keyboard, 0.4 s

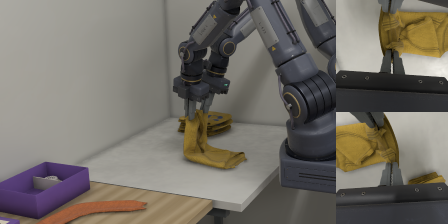R 100 433 1820, -30 95 7, -65 -26 71, 2. L 47 432 1743, -7 96 26, 73 23 -64, 4. Base. Camera 1362, -1 23 97, 100 5 0

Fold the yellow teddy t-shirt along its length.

R> d37 f16 s35 i4 j5 z2 L> d37 f16 s35 i5 j5 z2
